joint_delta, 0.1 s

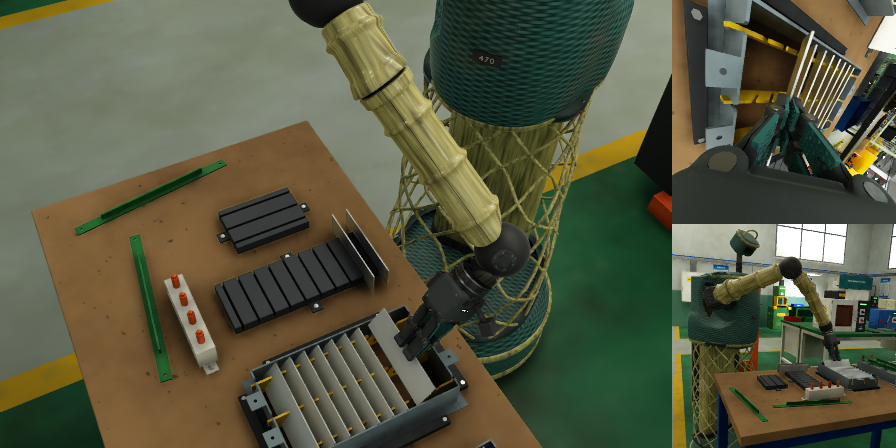R joints 114 -3 48 99 78 73 48, 749 95 86, 51 -39 -76, 62 -45 64, 2. Torso joints 701. Base. Camera 1397 291 1166, -58 -30 -76, -46 89 0

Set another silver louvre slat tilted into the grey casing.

R490504488496478486504498 B500500500
